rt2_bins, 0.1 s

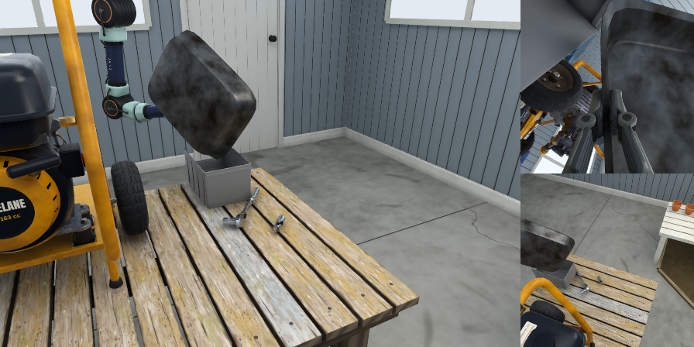R 414 121 193, 98 -21 -8, 20 65 73, 6. Base. Camera 1551 -154 563, -83 39 -41, 43 90 -1

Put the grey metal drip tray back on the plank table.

0 129 125 127 137 134 127 255 128 128 128
